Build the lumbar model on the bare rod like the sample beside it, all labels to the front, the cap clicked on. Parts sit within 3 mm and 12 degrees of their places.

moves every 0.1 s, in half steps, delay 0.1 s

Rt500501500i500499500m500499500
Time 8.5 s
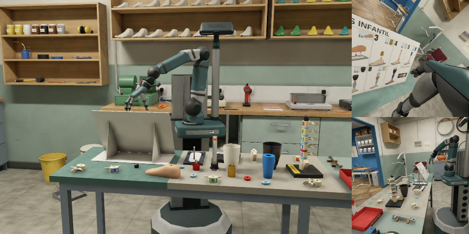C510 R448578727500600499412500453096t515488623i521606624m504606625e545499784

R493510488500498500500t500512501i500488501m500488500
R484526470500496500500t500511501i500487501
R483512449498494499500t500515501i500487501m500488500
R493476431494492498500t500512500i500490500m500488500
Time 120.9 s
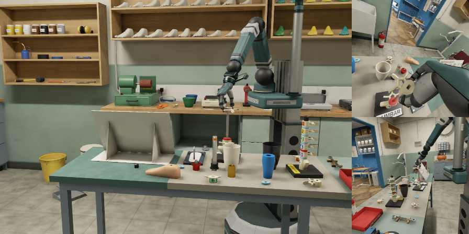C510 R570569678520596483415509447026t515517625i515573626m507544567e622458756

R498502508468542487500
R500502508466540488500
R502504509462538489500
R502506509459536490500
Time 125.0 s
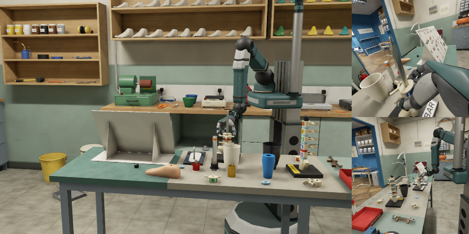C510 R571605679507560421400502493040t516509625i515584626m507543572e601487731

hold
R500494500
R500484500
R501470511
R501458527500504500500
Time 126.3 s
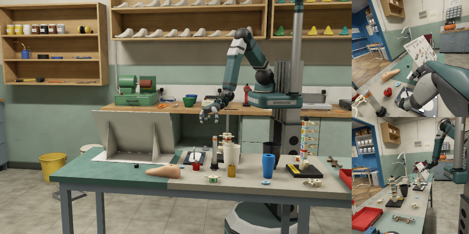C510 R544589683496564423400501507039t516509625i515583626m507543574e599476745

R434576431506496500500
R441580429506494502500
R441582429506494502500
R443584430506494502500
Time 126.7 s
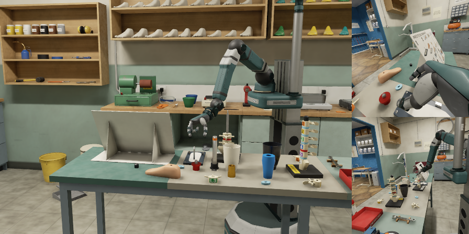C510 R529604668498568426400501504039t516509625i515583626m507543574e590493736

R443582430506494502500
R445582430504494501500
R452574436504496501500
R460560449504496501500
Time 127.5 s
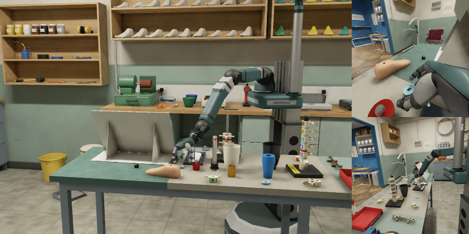C510 R511631645502572431400500498039t516509625i515583626m507543574e584533728

hold
hold
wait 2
R490512499t499504500i500496500
R482522499500502500500
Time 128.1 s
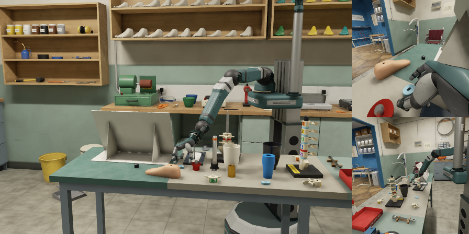C510 R511631645502572431400500498039t516509625i515583626m507543574e584533728

R487524501i500496500
R499502496t500499500i500502500
R502502499500500500500
R501500498
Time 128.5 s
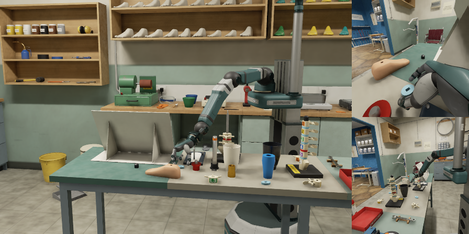C510 R510632645501572431400500498034t515513625i515580626m507543574e584536728

hold
hold
R500490500504498501500
R502482499510494501500
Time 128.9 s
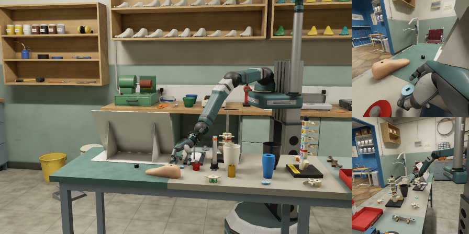C510 R510632645501572431400500498037t515511625i515583626m507543574e584536728

R505486495522486502500
R505494495532478503500
R503498497530478504500
R502500499524482503500
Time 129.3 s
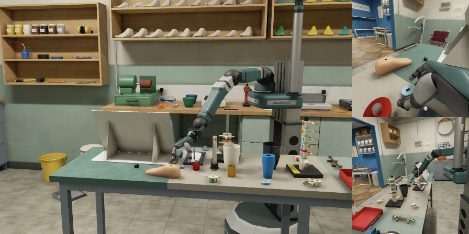C510 R511630645506582443401500488037t515511625i515583626m507543574e584533728

R502500499514488502500
hold
hold
hold
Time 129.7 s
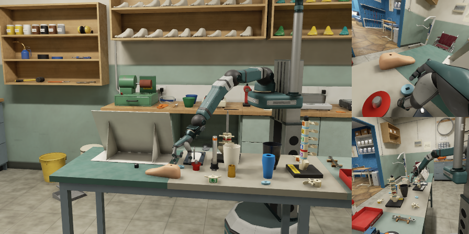C510 R511631645510588454402500479037t515511625i515583626m507543574e584533727

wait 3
R490512499500502500500
R482522497
R486524498
R496516499
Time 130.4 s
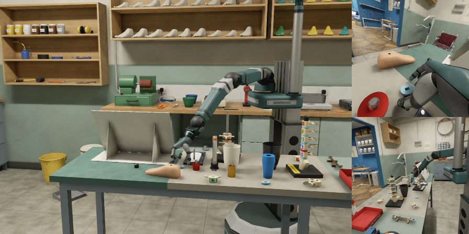C510 R509634644510588454402500480037t515511625i515583626m507543574e584540728

R500508500
hold
hold
Rt500505500i500496500
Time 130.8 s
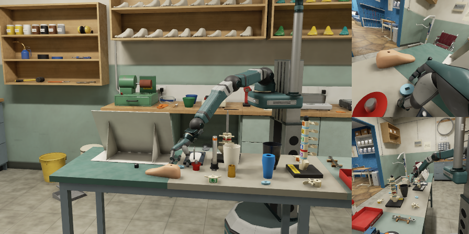C510 R508635644509588454402500480037t515510625i515583626m507543574e584541728

hold
R499504502
Rt499504500i500494500
Rt499504500
Ri500494500
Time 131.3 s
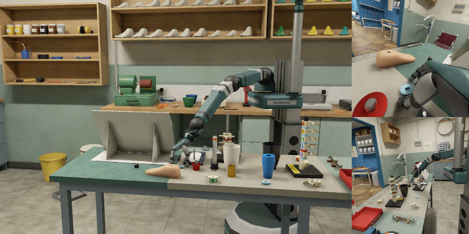C510 R508635644509588454402500480032t516514625i515579626m507543574e584541728

Rt499504500i500493500
Rt499504500i500493500
Rt499505499i500498499
Rt499505499
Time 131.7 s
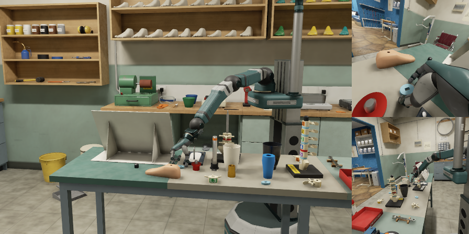C510 R508635644509588454402500480026t516517625i515573626m507543574e584541728

R502504501t499505500
Rt499504500
Rt499504500
Rt499505500i500501500
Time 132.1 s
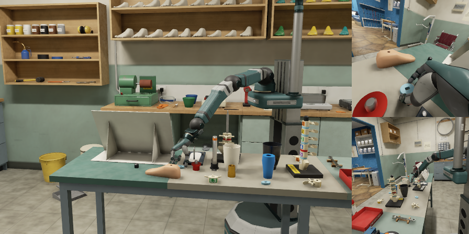C510 R509635644509588454402500480022t516521625i515573625m507543574e584541728

Rt499505500
Rt499505500
Rt499505500
Rt498505499
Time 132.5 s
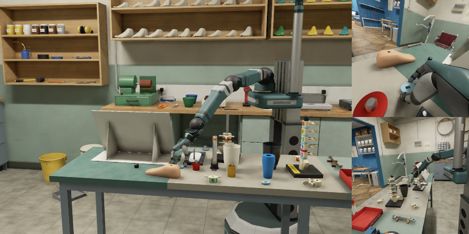C510 R509635644509588454402500480019t517525625i515574625m507543574e584541728

Rt498505499
Rt498505499
Rt499501500i501498500
Rt499505499i501494500m500500499
Rt500508498i501490499m500500497
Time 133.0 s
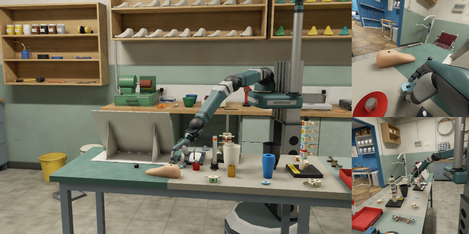C510 R509635644509588454402500480016t516528624i515574625m507543574e584541728

hold
Rt500510498m500500497
Rm500500497
Rm500500497
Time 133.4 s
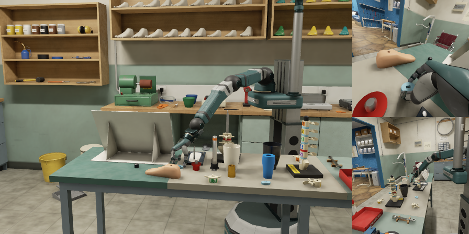C510 R509635644509588454402500480014t517528624i515572625m507543571e584541728

R499500502t499508498m500500497
R499480502t499506499i500494499m500500497
R500454500t499504499i500496499m500500497
R506422502t500503499i500497499m500501498
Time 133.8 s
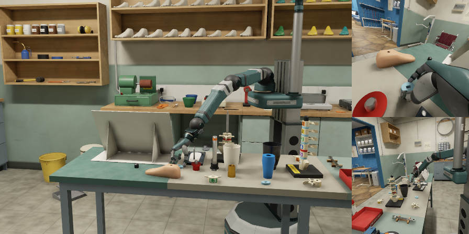C510 R508632644509588454402500480014t516528625i515572625m507543567e584536728

R512402503m500501500
R516388502m500500502
R518384503500498500500
R520382504m500500502
